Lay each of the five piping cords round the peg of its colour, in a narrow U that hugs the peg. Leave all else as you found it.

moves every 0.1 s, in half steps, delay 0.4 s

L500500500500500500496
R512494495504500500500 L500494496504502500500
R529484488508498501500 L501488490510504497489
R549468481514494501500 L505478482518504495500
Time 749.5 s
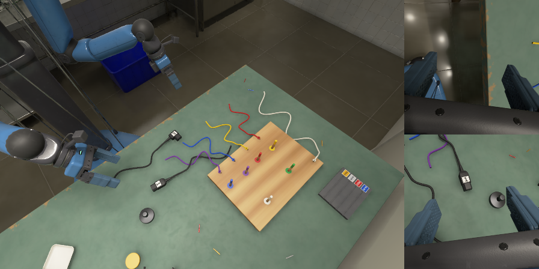C560 R434654308572569494529463412094e320634341 L470668411534594489541475412094e373633423

R566452472520492501500 L506470476526506492484
R570438466522492501500 L506466470525508488500
R566430466520490501500 L506466468523506487493
R556422468518488499500 L502464470521504485500
R548416469518488499500 L500458470519504483494
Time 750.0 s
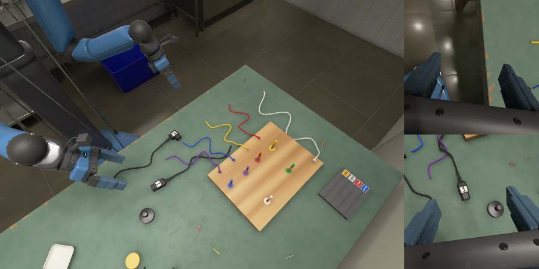C560 R446646303571570506533474409094e334631334 L471662407538592503536488407076e375634425

R540412469516488499500 L498454468517504483500
R532406468514486499500 L498454466515504481494
R526404468512486497500 L496454466513502481500
R520404469512486497500 L494452466511502481494
R514402471512486497500 L492452466509502479500
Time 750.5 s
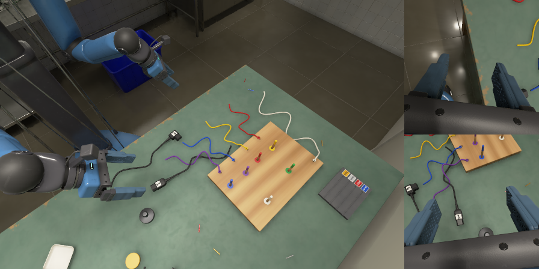C560 R460626294570567524542488410094e355618318 L471652399551584517532500405063e378634427

R508400473510486497500 L488452469507502480495
R500398474508484498500 L486452471505502480500
R497398476508484496500 L484452471503500480497
R493410480506488496500 L484456473501500482500
R491428485504490498500 L487464479499502486500
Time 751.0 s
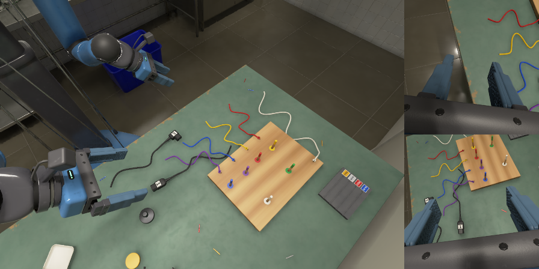C560 R465599286567562541554497416094e368600303 L469639389566571524530504405046e382634427

R493452490502492498500 L491478489499500490500
R498480496 L496492496
hold
R500500502
hold
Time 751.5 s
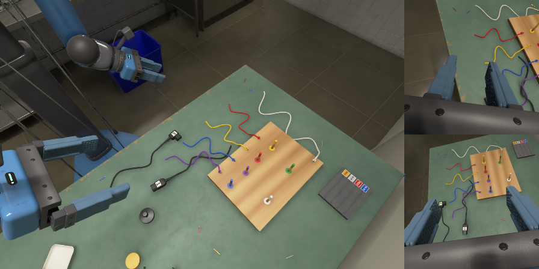C560 R463577281563558552564499423094e373585294 L465628383577560524530500405043e383634427

B501503498
B502510493
B504520486
B506531479
R510502507500500502500 B508540473
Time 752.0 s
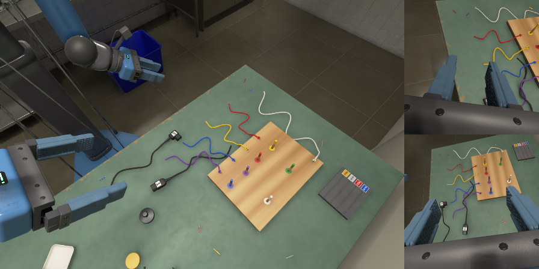C560 R463576281563558551563499423094e374585294 L466628383577559524530500404043e384634427

R510502507 B509547468
B511553463
B512558460
B513561458
B514562456
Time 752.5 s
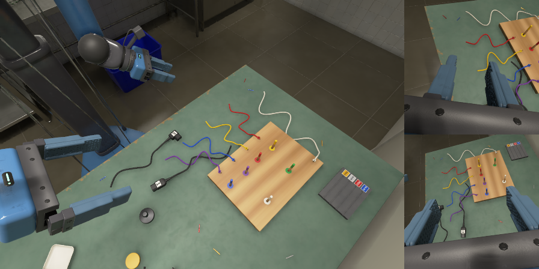C560 R468577280567558546557500418094e380584301 L479628382579559517521500402043e402634433

B514562456
B513561458
B512558460
B511552463
B510545468
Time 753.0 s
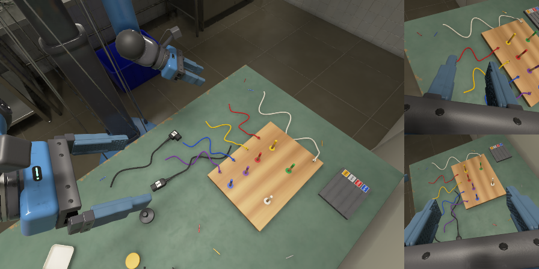C560 R478577277574558533541500409094e393584312 L507628375580560503503500400043e437634439

B508538474
B505529480
B503519487
B502509494
hold
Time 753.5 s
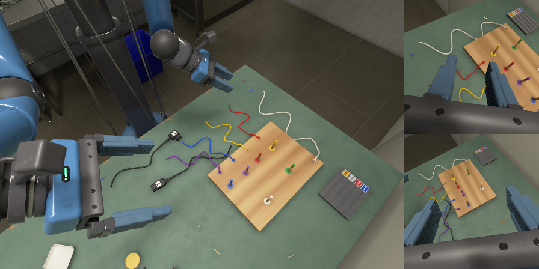C560 R485577274578558524529500404094e406584320 L526629367580560493491500400043e465634439

hold
hold
hold
hold
hold
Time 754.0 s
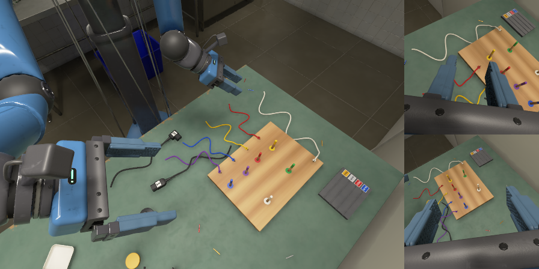C560 R485577274578558522527500404094e408584321 L528628366580559491489500401043e471634439

R500506502e500506500 L500506502e500506500
R498520500e500522500 L498520500e500522500
R496536498e500536500 L498534498e500536500
R498544498e500542500 L500544498e500540502
R500544500e500542500 L500544500e500540502
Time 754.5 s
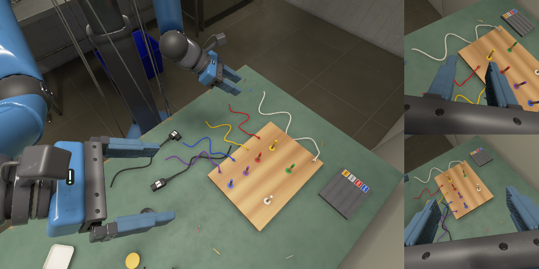C560 R485577274578558522528500404094e408585321 L528629366580560491489500401043e471635439

R502536502e500538500 L500536502e500540498
R502518502e502524498 L500520502e500530496
hold
hold
hold
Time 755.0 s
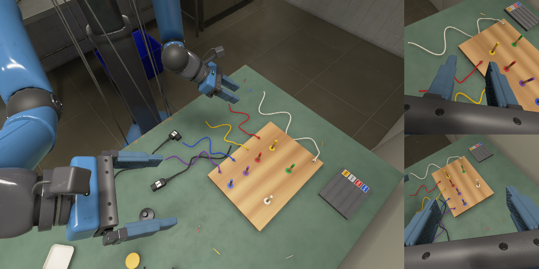C560 R485589273578558522527500404094e408596321 L528641366580560491489500401043e471645440

hold
hold
L513512513500490502500
L526526528500482504500
L535534540500476504500
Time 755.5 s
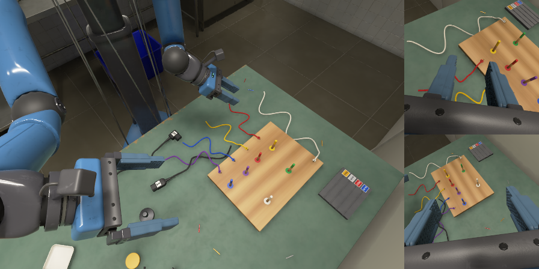C560 R485589274578558522527500404094e408597321 L528641366580559491489500401043e471647439

L541538548500470506500
L543542549500468506500
L543542549500466504500
L541542550498466504500
L541542550498468504500
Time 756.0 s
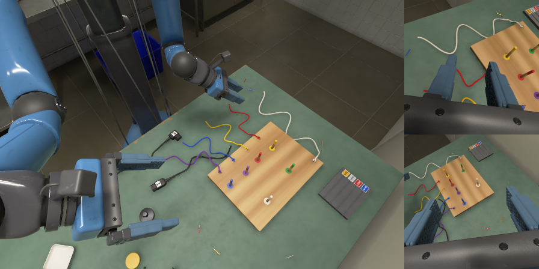C560 R485589274578558522527500404094e408597321 L535648374578562506508500400043e470647440

L541544548498468504500
L541546544498468504500
L539548542498468504500
L536550538500468502500
L530544528500474500500
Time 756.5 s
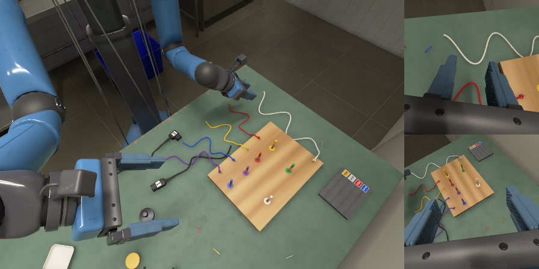C560 R485589274578558522527500404094e408597321 L548660388569566529539500408043e469647437

L521534519500482500500
L511518509500490500500
L502504504
hold
hold
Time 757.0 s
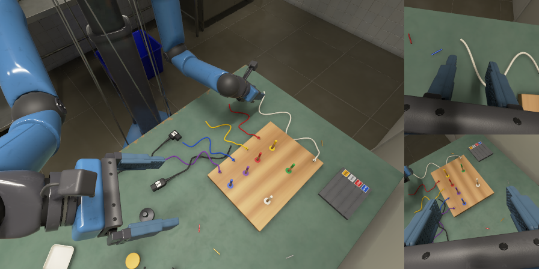C560 R485589273578558522527500404094e408597321 L557673397558567545561500421043e473647432

hold
R500500500
L510508507500500500486
L525522520
L538534530
L542540535
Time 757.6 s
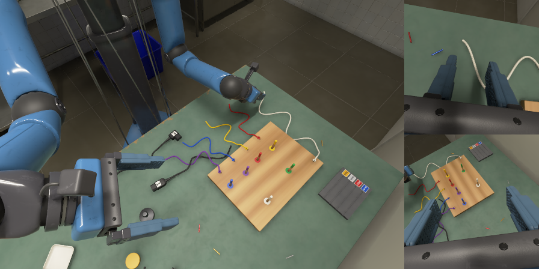C560 R485589274578558522527500404094e408597321 L557674398558567546562500422043e473647431

L540538534
L530534524
L519530515
L513526509
L506518508
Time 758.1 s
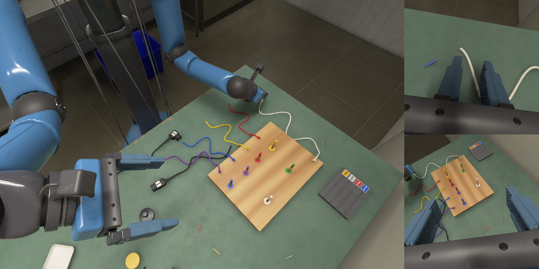C560 R485589274578558522527500404094e408597321 L566682405557568546563500422029e473647432

L502508504
hold
L500500500500500500472
hold
hold
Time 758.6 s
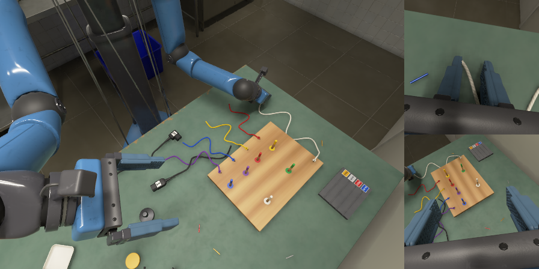C560 R485589273578558522527500404094e408597321 L570689408558567546563500422029e474647431

hold
hold
hold
hold
hold
hold
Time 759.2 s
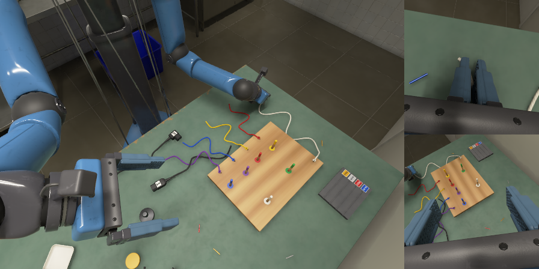C560 R485589273578558522527500404094e408597321 L570689408558567546562500422003e474647431

hold
L505470490500502500500
R498500500 L511438479500506500500
R496500498 L518418469500506498500
R492500497 L526410460502508498500
R492498497 L535410452502508500500
R490500495 L543416445502508498500
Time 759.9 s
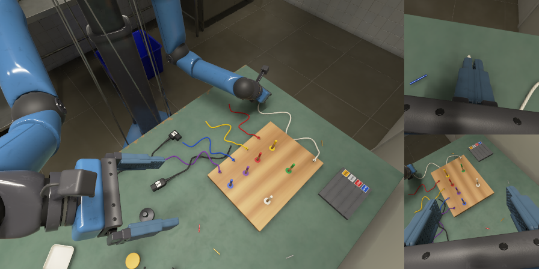C560 R485589273578558522527500404094e408597321 L571682406559567545561500420003e475647430

R490500495 L546422441502508498500
R488500495 L550426441502508498500
R486498493 L552426441500508496500
R484498493 L550426439500510496500
R482500493 L550426437502510496500
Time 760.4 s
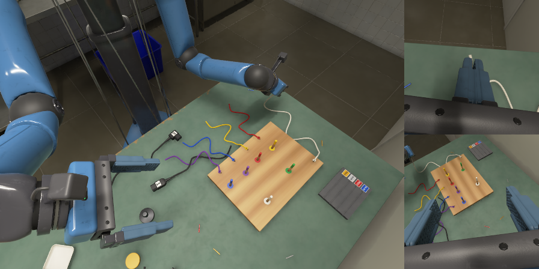C560 R482589272578558522527500404094e407597321 L581658392563566541554500416003e488644419

R482500493 L550426437504510496500
R481500491 L550428439504508494500
R479500491 L550428439502508494500
R480500493 L550426439502510494500
R480498493 L548426439501510492500
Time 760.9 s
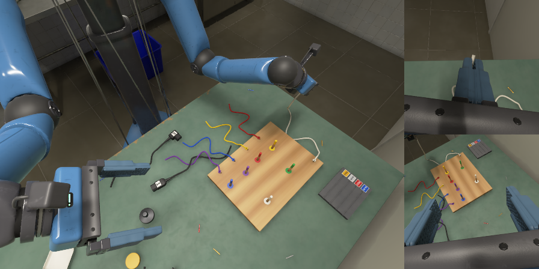C560 R477589270578558522527500404094e404597319 L597636373569562537546501411003e504636403

R477498491 L546426437503510492500
R477498491 L544426435503510492500
R478500493 L538428430502508494500
R480500493 L527430424502508494500
R479500491 L515432419502510494500
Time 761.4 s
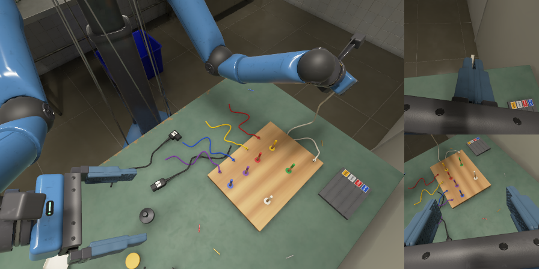C560 R472589268578558522527500404094e401597318 L610617357575557533540501408003e516621388

R478498493 L505434416500510494500
R478498493 L496436412500510494500
R478500493 L491440412502510496500
R480500495 L484442411500510496500
R482500495 L478446409500510498500
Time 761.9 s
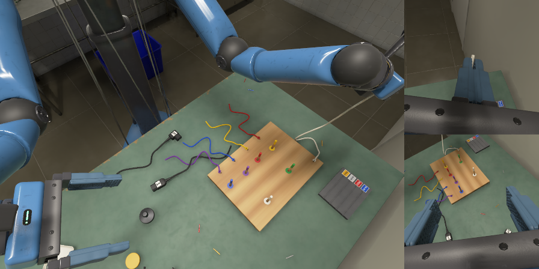C560 R466589265578558522527500404094e398597317 L616596333581552527531500405003e522603374

R482498495 L464454412500508500500
R482498495 L449464415500508500500
R484500497 L431480422500510498500
R486500497 L420492431498510500500
R488498497 L412500439498510500500
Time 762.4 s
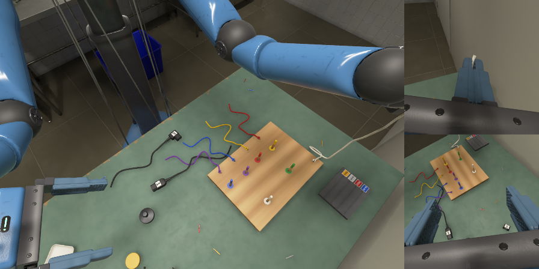C560 R461589264578558522527500404094e395597316 L611583310584550521524501403003e520581360

R488498499 L408504446500512500500
R490500501 L405510458500514502500
R494500498 L402512468500514502500
R496498500 L399516486500512502500
R496498500 L396518503500510502500
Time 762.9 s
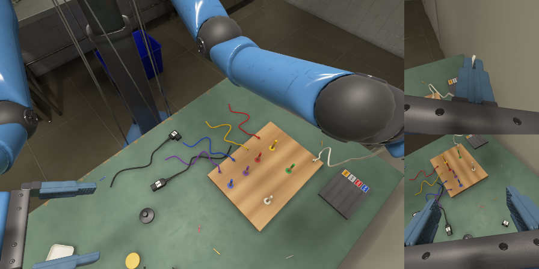C560 R457589263578558522527500404094e393597315 L588581291586549512514500401003e507579353

L397522516500512502500
L399524524500512502500
L402528528502512502500
L403534526502512504500
L411548518500510504500
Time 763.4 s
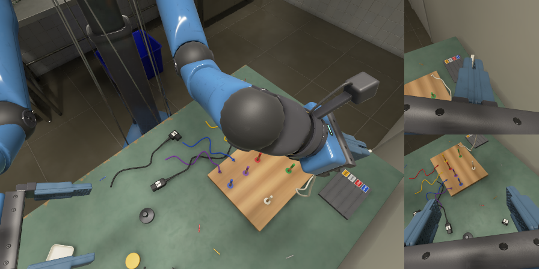C560 R456589262578558522528500404094e392597315 L560586288586551501501500400003e492597354

L418562507500508504500
L430578498502508506500
L443588490502508506500
L457594481500508506500
L468598476501508508500
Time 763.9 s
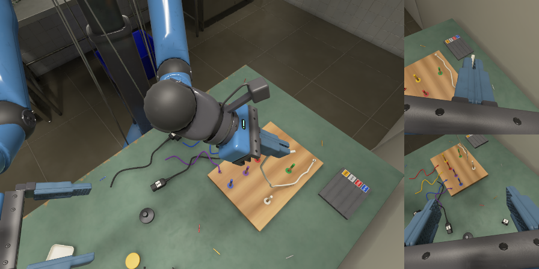C560 R456589262578558522528500404094e392597315 L532600293584554491489500401003e478613363

L480600471501508508500
L490602467500510506500
L500600464500510506500
L510600461500510504500
L518598461500510502500
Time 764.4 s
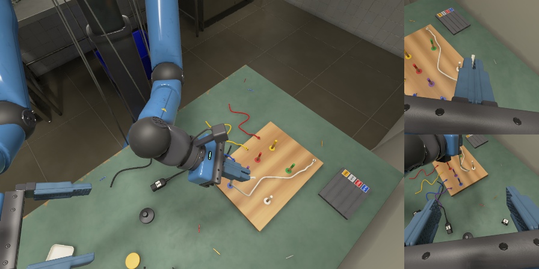C560 R456589262578558522527500404094e392597315 L523624287580559486483500402003e474621369

L526594462498510502500
L544586463498510502500
L560578466500510500500
L577562477498510500500
L592548490498510500500
